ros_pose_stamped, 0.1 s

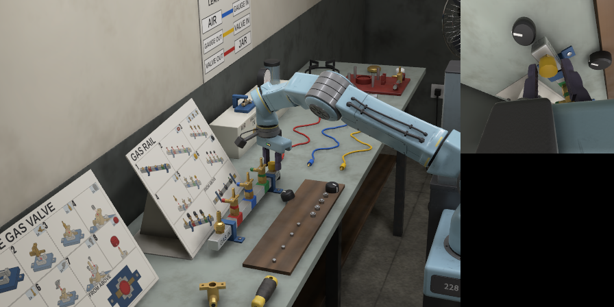R -209 -620 68, 0 -1 -100, 41 91 -1, 35. Base. Camera 1588 69 925, -84 -38 -39, -39 92 -5
pose: {position: {x: -0.2091, y: -0.6196, z: 0.0680}, orientation: {x: 0.212, y: 0.977, z: -0.005, w: 0.002}}
gripper: {position: 0.0347}
base: {forward: 0.0000, left: 0.0000, turn_left: 0.000}

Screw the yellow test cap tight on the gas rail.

pose: {position: {x: -0.2016, y: -0.6203, z: 0.0685}, orientation: {x: -0.026, y: 1.000, z: -0.004, w: 0.001}}
base: {forward: -0.0001, left: 0.0000, turn_left: 0.000}
